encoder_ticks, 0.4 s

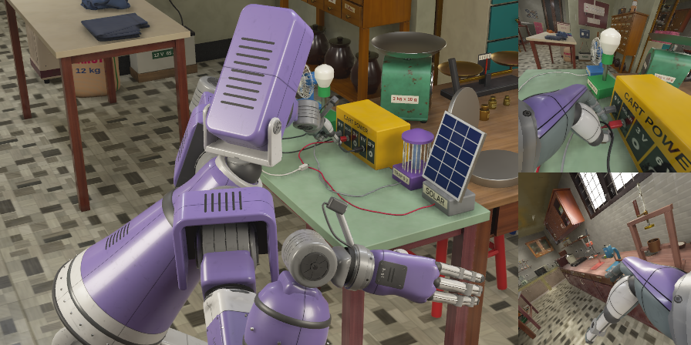R joints 40 58 62 133 79 -89 78, 424 -378 330, 64 60 -49, 73 -68 12, 96, tips 15 -12 123, 21 106 124, 4 106 125, -13 107 122. L joints 107 100 -91 81 -140 44 -43, 418 770 46, 62 21 -76, 32 -95 0, 11, tips 15 -28 125, 15 -65 125, 7 -43 74, -10 -40 66. Torso joints 222. Base. Camera 118 -1437 1030, 3 90 -44, 100 -5 -3
2505,2705,2757,3564,2946,1036,2933,96,15,-12,123,21,106,124,4,106,125,-13,107,122,3271,3190,1008,2972,450,2544,1558,11,15,-28,125,15,-65,125,7,-43,74,-10,-40,66,222,0,0,2048

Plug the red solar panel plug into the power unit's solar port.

2505,2705,2757,3564,2946,1036,2933,96,15,-12,123,21,106,124,4,106,125,-13,107,122,3271,3190,1008,2971,450,2545,1558,1,15,-36,125,16,-58,126,7,-44,73,-10,-40,65,222,0,0,2048
